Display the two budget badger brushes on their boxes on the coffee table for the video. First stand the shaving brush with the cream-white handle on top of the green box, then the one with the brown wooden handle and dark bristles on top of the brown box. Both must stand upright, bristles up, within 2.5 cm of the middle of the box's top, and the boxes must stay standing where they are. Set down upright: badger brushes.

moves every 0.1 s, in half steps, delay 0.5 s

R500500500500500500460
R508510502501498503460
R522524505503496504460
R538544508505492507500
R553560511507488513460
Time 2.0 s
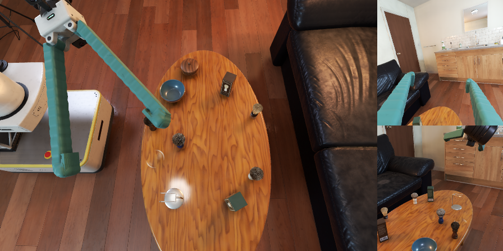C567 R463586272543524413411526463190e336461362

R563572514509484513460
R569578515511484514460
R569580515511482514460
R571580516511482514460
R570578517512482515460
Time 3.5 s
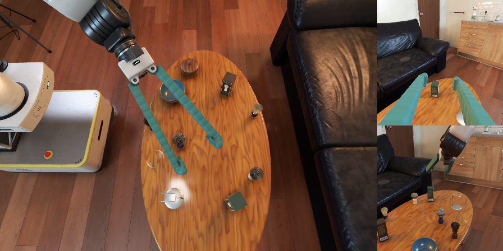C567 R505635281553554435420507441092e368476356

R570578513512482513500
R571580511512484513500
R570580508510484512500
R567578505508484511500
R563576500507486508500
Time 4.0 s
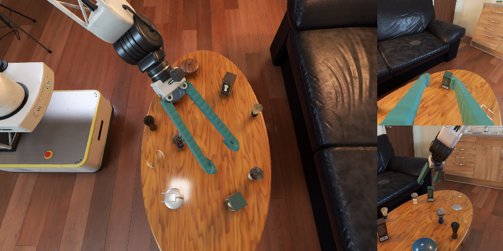C567 R524656286553566447428502430080e383487351

R554564496506490505500
R541550489504494502500
R525526490
R510512494501498498500
hold
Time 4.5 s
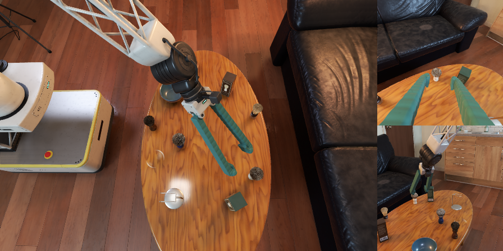C567 R541678288550577460438499422080e399502344

hold
hold
hold
R507512495
R518528487
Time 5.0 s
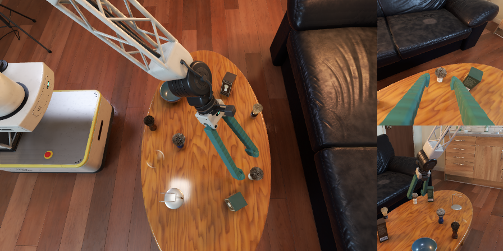C567 R549687287549579463441499420080e408512340

R526546480
R530550477
R530548477
R526540480501500498460
R522530482499500497460
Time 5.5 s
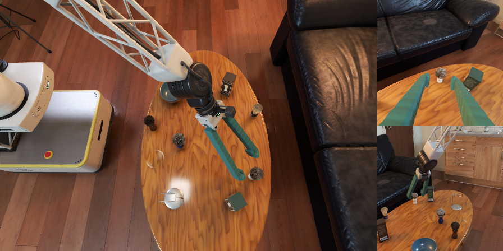C567 R550689286550579463441500419080e409512339

R519528485499500497460
R517522488499500497460
R514518489500500500460
R510512494500498500460
R504504497
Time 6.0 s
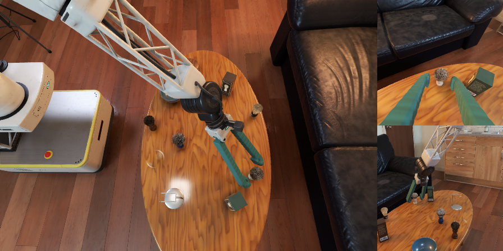C567 R557701281549579464441500420080e417523335

hold
hold
hold
hold
R500498500500500500494
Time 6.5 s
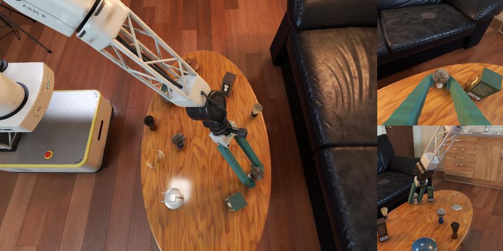C567 R560706278550579464441500419039e421529333

hold
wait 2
R498480499
R496458496
R491432491
R487420487
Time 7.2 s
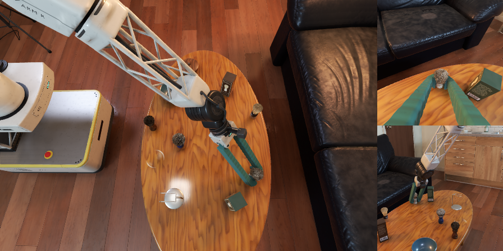C567 R560706278550579464441500419027e421529333

R482406482500502500500
R478404478
R472406470499504502500
R465412462499506502500
R455430448500508500500
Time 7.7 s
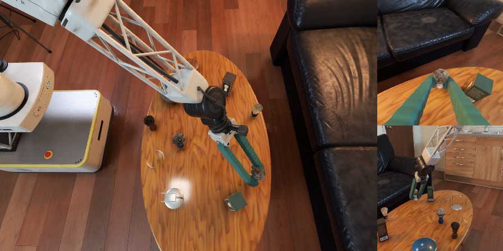C567 R559696277550578464441500419027e417524333

R445450436500510500500
R440474432499510502500
R442492437499510502500
R456506451499510502500
R470514467
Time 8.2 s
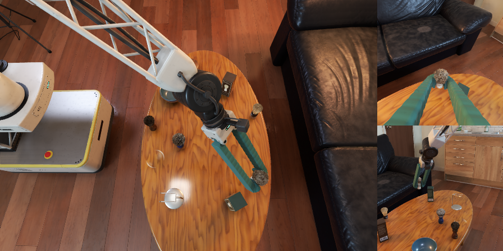C567 R553674270549578463439500420027e404509332

R488514485499504502500
hold
R500500500
hold
R500502500
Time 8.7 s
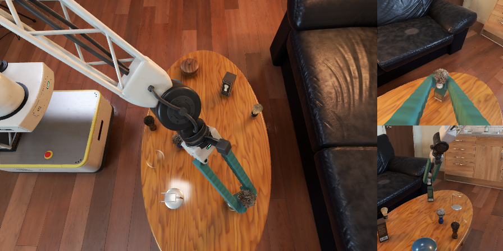C567 R538668253547579459433501426027e395502325

R498514499
R499528497
R502528496
R501520498
hold
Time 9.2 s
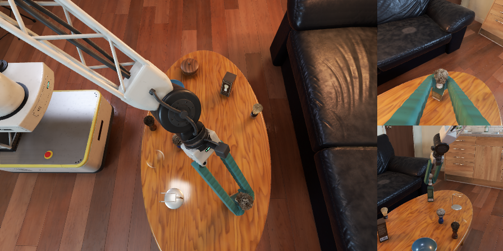C567 R538669252546579458432500426027e396502325

hold
hold
R500502500500500500540
R500500500500500500540
R500500500500500500540
